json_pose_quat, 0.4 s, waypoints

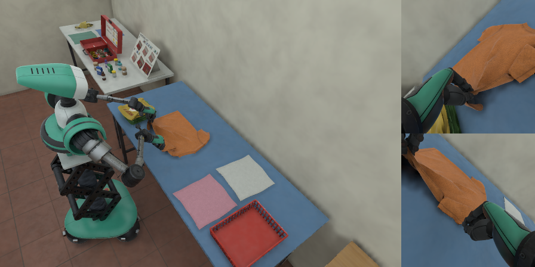R 454 -128 73, 5 0 -100, 100 1 5, 0, tips 14 45 122, 23 52 126, 4 49 125, -13 51 122, -27 53 109. L 511 94 111, 3 1 -100, -100 9 -3, 0, tips 14 -41 125, 21 -52 126, 5 -51 126, -13 -47 122, -28 -48 109. Base. Camera -50 -1226 1395, 44 56 -70, 83 -56 7
{"right": {"position": [0.454, -0.128, 0.073], "rotation": [0.018, 0.704, 0.710, 0.017], "gripper": 0.000, "thumb": [0.014, 0.045, 0.122], "index": [0.023, 0.052, 0.126], "middle": [0.004, 0.049, 0.125], "ring": [-0.013, 0.051, 0.122], "little": [-0.027, 0.053, 0.109]}, "left": {"position": [0.511, 0.094, 0.111], "rotation": [0.012, -0.674, 0.739, -0.007], "gripper": 0.000, "thumb": [0.014, -0.041, 0.125], "index": [0.021, -0.052, 0.126], "middle": [0.005, -0.051, 0.126], "ring": [-0.013, -0.047, 0.122], "little": [-0.028, -0.048, 0.109]}, "base": [0.000, 0.000, 0.000]}

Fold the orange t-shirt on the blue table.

{"right": {"position": [0.454, -0.128, 0.072], "rotation": [0.018, 0.704, 0.710, 0.016], "thumb": [0.014, 0.046, 0.122], "index": [0.022, 0.050, 0.125], "middle": [0.003, 0.050, 0.125]}, "left": {"position": [0.511, 0.094, 0.110], "thumb": [0.020, -0.083, 0.101], "index": [0.018, -0.028, 0.114], "middle": [0.005, -0.039, 0.120]}}
